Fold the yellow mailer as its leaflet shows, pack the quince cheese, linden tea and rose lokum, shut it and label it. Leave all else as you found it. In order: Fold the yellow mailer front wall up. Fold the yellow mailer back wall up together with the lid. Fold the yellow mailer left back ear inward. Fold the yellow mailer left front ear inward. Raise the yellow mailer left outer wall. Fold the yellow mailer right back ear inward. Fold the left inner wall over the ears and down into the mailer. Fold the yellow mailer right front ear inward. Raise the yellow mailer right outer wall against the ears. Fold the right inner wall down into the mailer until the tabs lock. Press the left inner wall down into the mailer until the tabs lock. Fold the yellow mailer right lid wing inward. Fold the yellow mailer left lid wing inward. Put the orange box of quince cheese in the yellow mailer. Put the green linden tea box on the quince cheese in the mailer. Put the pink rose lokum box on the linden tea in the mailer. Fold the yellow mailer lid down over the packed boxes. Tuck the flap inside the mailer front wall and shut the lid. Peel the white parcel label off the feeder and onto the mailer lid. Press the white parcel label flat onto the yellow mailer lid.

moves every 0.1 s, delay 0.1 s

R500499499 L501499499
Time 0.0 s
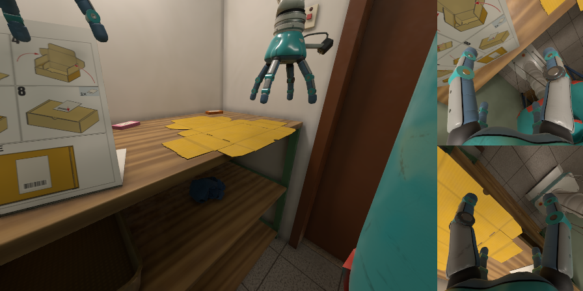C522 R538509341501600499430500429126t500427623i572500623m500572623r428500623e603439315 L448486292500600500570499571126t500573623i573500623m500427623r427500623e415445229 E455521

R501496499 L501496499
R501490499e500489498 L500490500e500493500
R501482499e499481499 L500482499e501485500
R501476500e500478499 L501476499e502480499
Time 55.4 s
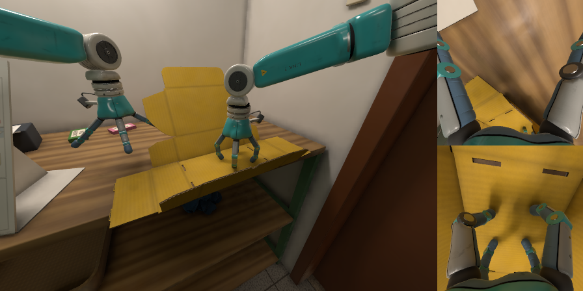C529 R514563340501600500483500401062t500460623i543500622m500535622r458500623e576485312 L434549340500600500443500582126t500605599i604500600m500397602r396500601e413486272 E484528

Ri480500498m500504501r503500501 L500499501r498500498
Ri489500499m500506501
Rt500502501i506500502m500507502
Ri513500502m500508502r503500501
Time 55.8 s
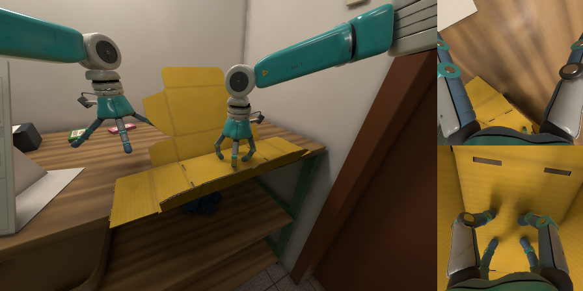C529 R513563340499600501483501401060t500461623i525500621m500534622r460500623e576485312 L434549340500600500443500582126t500605599i604500600m500397602r396500601e413486272 E484528

Ri514500502m500509502
Ri513500502m500509502
R501511498i512500501m500510501 L498502496500498500500
R501513498t500500501i512500501m500510501 L492508483500494500500
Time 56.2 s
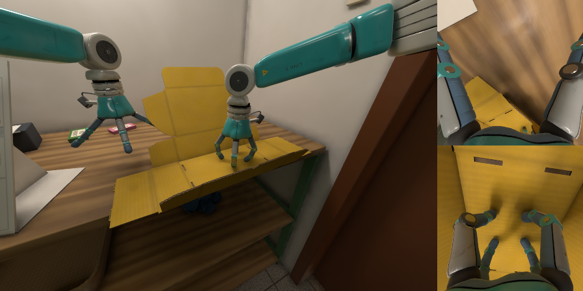C529 R513563340499600501483501401061t500462623i534500622m500537623r461500623e576485312 L433549340500600500442500582126t500605599i604500600m500397601r396500600e412486271 E484528

R502514497t500499500i512500501m500510501 L488514473500491501500e464505486
Ri512500501m500510501r501500500 L491519471498491504500
Ri511500502 L500521474496492507500
Ri511500502 L510520479494495510500
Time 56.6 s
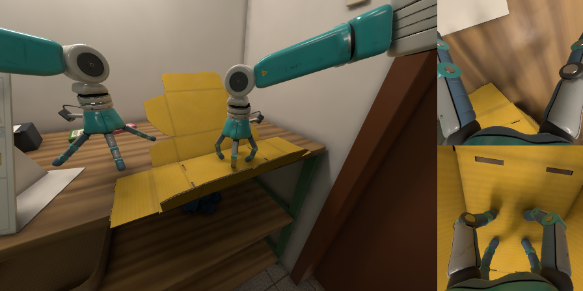C529 R513563340499600501483501401063t500462623i537500622m500539622r462500623e576485312 L430557328494600498432498574126t500605599i604500600m500397601r396500600e401489266 E484528

Rt500498501i512500503m500510502r499500501 L514514482495498510500
L514501483498503504500
Rt500497501i513500503r499500500 L513490484500509497500
L515487489502516491500
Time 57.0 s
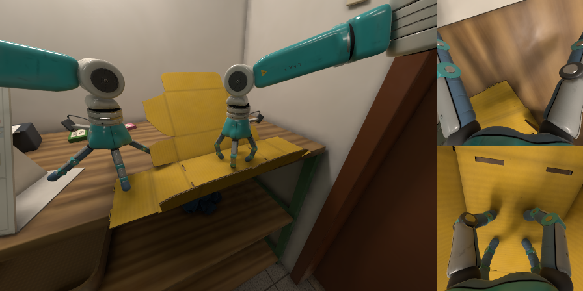C529 R513563340500600500483500401064t500462623i537500622m500540623r462500623e576485312 L435559321487599494434496575126t500605599i604500600m500397601r396500600e402490267 E484528

Ri514500502r498500500 L520489496503519489500r498500497
Rt500496500 L523492503503515492500
Ri515500502 L525494507502509495500r497500496
Rr497500501 L526496510501504497500r496500494
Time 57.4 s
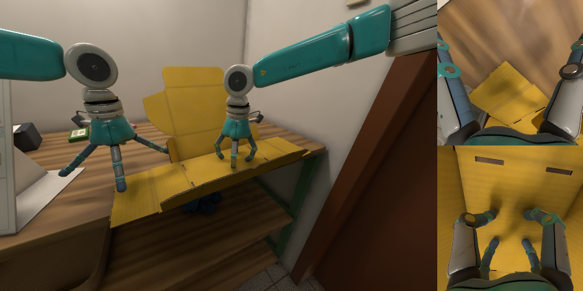C529 R513563340500600500483500401065t500461623i537500622m500540623r462500623e576485312 L444555320498600500452500588126t500605599i604500600m500397601r398500602e399490265 E484528

Rt500496501i516500503m500509502 L525498512
Rt500497501 L522501515r494500493
Ri517500503 L519504518r494500492
R503515496i518500502r497500500 L515507521
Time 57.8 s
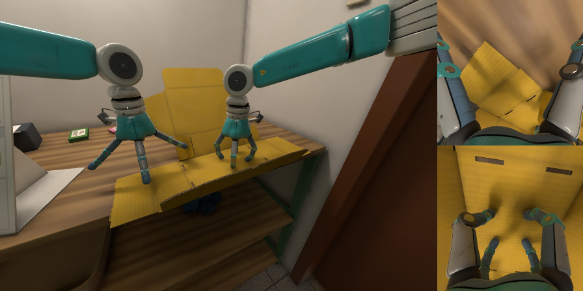C529 R513563340500600500483500401067t500459624i537500623m500540623r461500623e575485313 L455556326501600500454500589126t500605599i604500600m500397601r396500601e411491270 E484528

Rr497500500 L510507519r495500493
Rt500499500i519500502 L505504511r495500493
Rr497500500 L497499498
Ri520500501r498500500 L487492482e470492493
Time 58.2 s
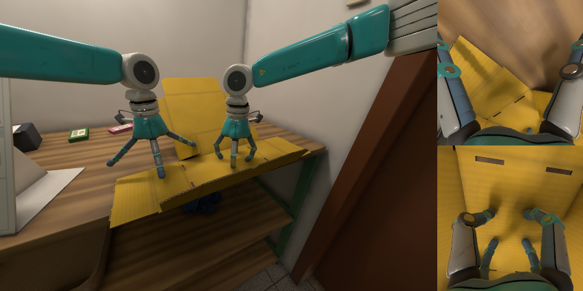C529 R513563340501600500483500401067t500459623i537500623m500540623r459500623e575485313 L458558331501600500454500589126t500605599i604500600m500397601r395500599e418492272 E484528

Rt500499500 L477489471e456492487
Rt500501500i521500501r499500500 L469491469r495500493e454493483
Rm500509501 L470494467499499502500r498500497e459495481
Ri521500501 L478496460497499505500r499500499e468496483
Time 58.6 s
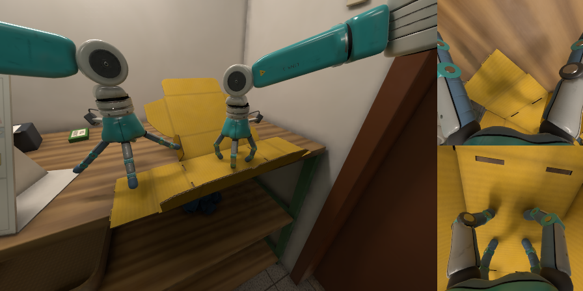C529 R513563340501600500483500401067t500459623i538500623m500540623r459500623e575485313 L447554319500600501454499589126t500605599i604500600m500396601r395500599e402489267 E484528

Ri522500501r499500500 L487498453495500507500e476496486
Rr501500500 L493500448495501508500e481496488
Ri523500501 L499503448495501508500e487499491
Rt500502500 L506506449496500506500e493503494
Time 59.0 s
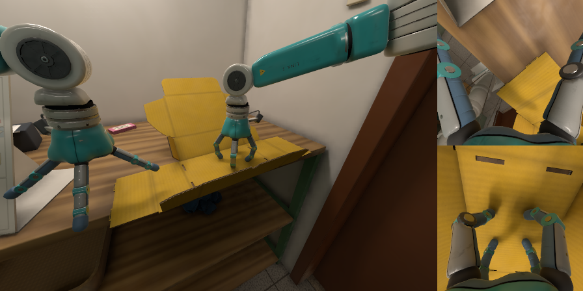C529 R513563340501600500483500401068t500459623i538500623m500540623r459500623e575485313 L441554298490599495454499589126t500605599i604500600m500396601r396500600e390487260 E484528

L513510450497500504500
Ri523500501 L519513453
Ri524500501m500508501 L526513463
L532508485
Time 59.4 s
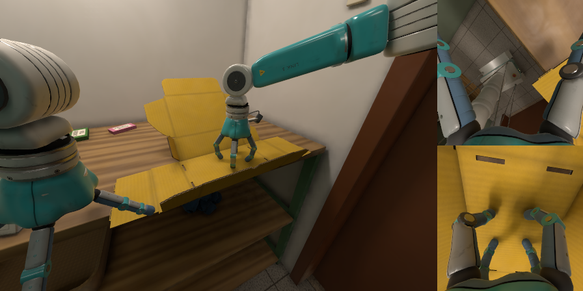C529 R513563340501600500484500401068t500460623i538500623m500541623r460500623e575485313 L449560275485599493454500589126t500605599i604500600m500396601r396500600e390492259 E484528

Rr501500500 L530501505
Ri524500500m500507501 L514494517
Rt500502499 L499491522501500498500
Ri525500500 L492491524502500495500
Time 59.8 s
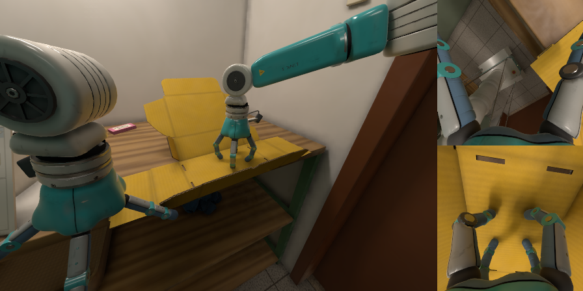C529 R513563340501600500483500401068t500460623i539500623m500541623r460500623e575485312 L456559278485599492454500589126t500605599i604500600m500396600r396500600e396493263 E484528

L493493525504500493500
Rt500499500m500506501 L498494526504500492500
L504495527504500493500
L511496525503500494500r497500496
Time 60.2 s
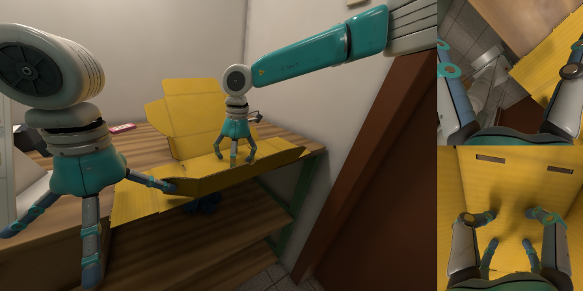C529 R513563340501600500484500401066t500461623i541500623m500541623r460500623e575485313 L455556291496600498455500589126t500605599i604500600m500396600r397500602e393491261 E484528

Ri522500501 L516497522502500496500
Rm500505501 L520497519r496500494
L524498515501499499500r495500494
L526500510r495500493
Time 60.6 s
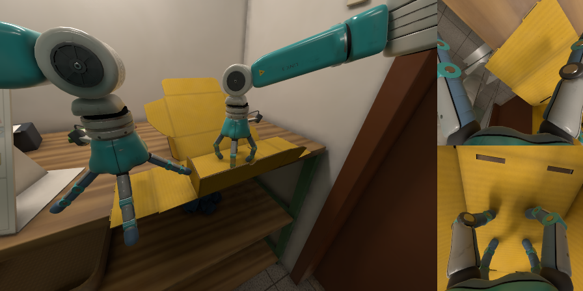C529 R513563340501600500484500401067t500461623i541500623m500541623r460500623e575485312 L463556299500600500454500589126t500605599i604500600m500396600r397500601e400492265 E484528

L527503504
Rm500504501 L526506499r495500493
L522506497r496500494
Ri521500501 L512503499
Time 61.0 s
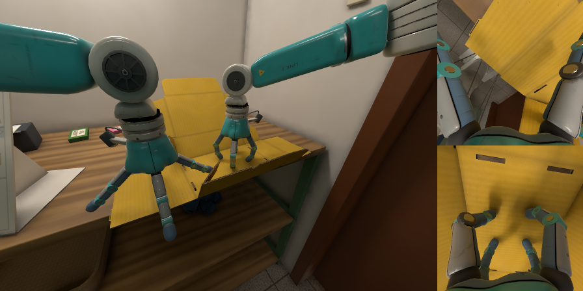C529 R513563340501600500484500401067t500461623i541500623m500541623r460500623e575485313 L474558299500600500454500589126t500605599i604500600m500396600r395500599e409494269 E484528

Rr501500501 L498499501
Rm500503501 L483494502
L473492501
L469493497r496500494
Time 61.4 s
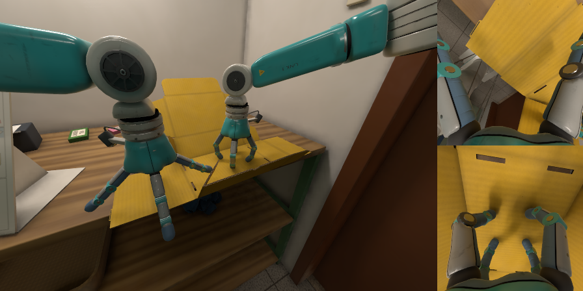C529 R513563340501600500484500401067t500461623i541500623m500541623r461500623e575485313 L468556300500600500454500589126t500605599i604500600m500396600r395500599e404493267 E484528

L468495492r498500497
Ri520500502m500502501 L468496490r499500499
L474497492
L487498496r499500499
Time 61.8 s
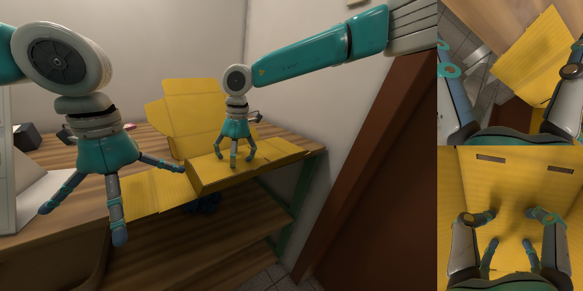C529 R513563340501600500484500401067t500461623i541500623m500541624r461500624e575485313 L454555296500600501454500589126t500605599i604500600m500396600r396500601e392491261 E484528

Rr499500500
Ri519500501m500501500
hold
hold
L510502481500504501500
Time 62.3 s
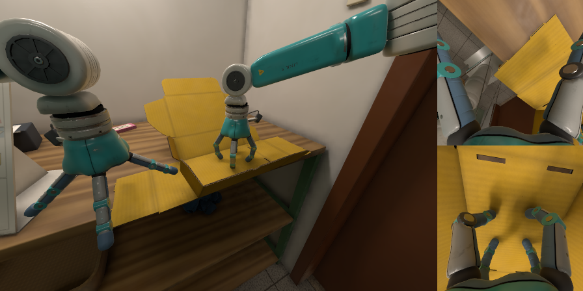C529 R513563340501600500484500401067t500461623i541500623m500541623r461500623e575485313 L454555296500600500454500589126t500605599i604500600m500396600r396500600e392491260 E484528

L519506461500509501500
Ri518500501m500500501 L522507453500510500500
Rm500499500 L522507453500509500500e506508502
Rr499500500 L523507453499510500500
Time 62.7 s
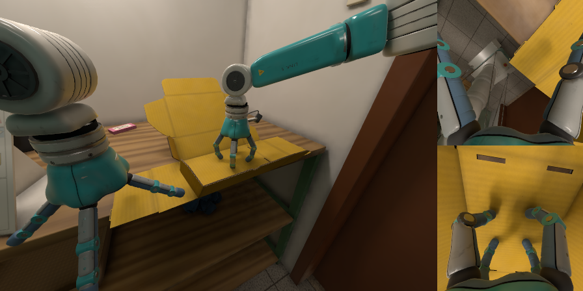C529 R513563340501600500484500401067t500461623i541500623m500541623r461500623e574485313 L460557282500600501463499593126t500605599i604500600m500396600r396500600e392494260 E484528

L522508456499510500500
L518518464499508500500
Ri517500501 L513528475500505500500
Rr499500500 L506536489
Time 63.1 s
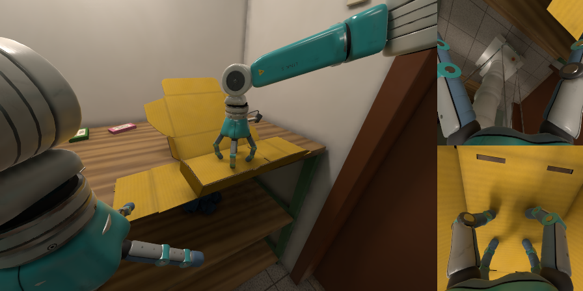C529 R513563340501600500484500401067t500461623i541500623m500541623r461500623e575485313 L469562263500600500477500597126t500605599i604500600m500396600r396500600e398499262 E484528

Rm500498500 L501538500
L496529509
L493518515
L491508519
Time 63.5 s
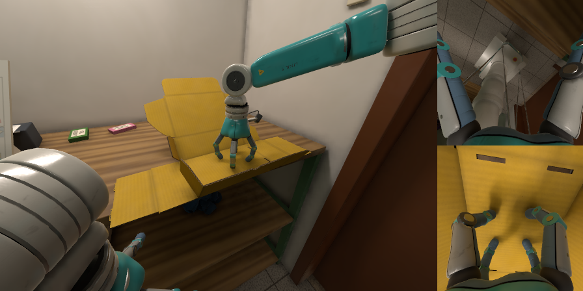C529 R513563340501600500484500401067t500461623i541500623m500541623r461500623e575485313 L469578263500600500478499598126t500605599i604500600m500396600r396500600e399508259 E484528

Ri516500502m500497500 L491500519500500499500
L493490514501500498500
L496481508502500497500
L499476503503501495500
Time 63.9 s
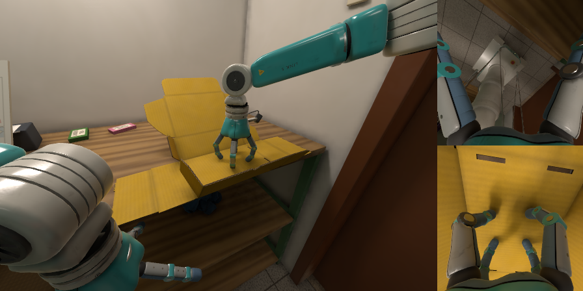C529 R513563340501600500484500401067t500461623i541500623m500541623r461500623e575485313 L466578269501600501478499598126t500605599i604500600m500396600r396500600e396505258 E484528

Ri515500502m500496500 L500474501503500493500
L502473501503500493500
L505474503503500494500
Rr499500501 L508475505504500494500
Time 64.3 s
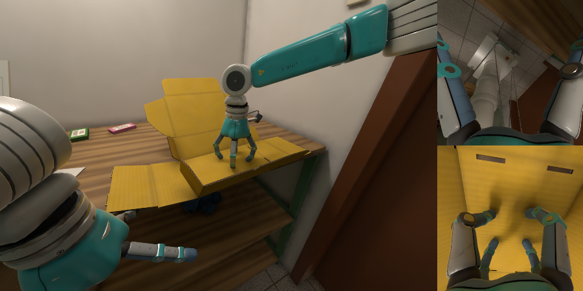C529 R513563340501600500484500401067t500461623i541500623m500541623r460500623e575485313 L466566270512599506479497598126t500604600i604500600m500396600r396500600e390499257 E484528

Rm500496501 L511476506504500493500
L513477507503500493500
Rm500496501 L514478508503500494500t500501498
Ri514500502 L515480508503500494500
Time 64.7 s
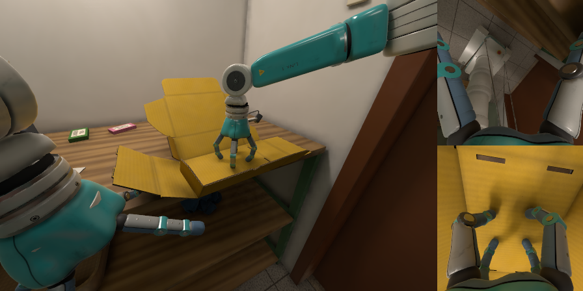C529 R513563340501600500484500401066t500461623i541500623m500540623r460500623e575485313 L470557272521597510478494597126t500604600i604500600m500396600r396500600e389496257 E484528

Rm500495500 L517482509504500494500t500502498
L519484510504500493500
L521486511504500493500t500503496
L521488511504500493500
